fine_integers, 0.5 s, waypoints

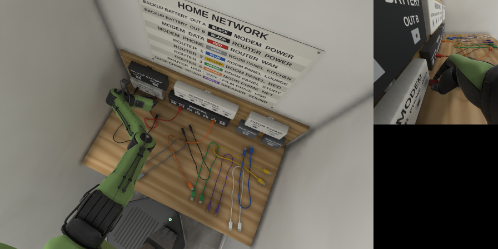R 303 -663 871, 2 -59 -81, -100 -6 1, 1, tips 13 36 124, 16 60 126, 7 45 63, -10 43 55. Base. Camera -133 -318 2063, 17 -26 -95, -84 -55 -1
30310,-66332,87117,19177,-18045,6133,135,1325,3591,12373,1607,5987,12577,696,4466,6280,-986,4286,5548,0,0,0

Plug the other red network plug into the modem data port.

30640,-67149,86990,19254,-18120,6132,0,2004,7229,10502,2392,2185,10399,693,4464,6290,-983,4244,5576,8,0,-8
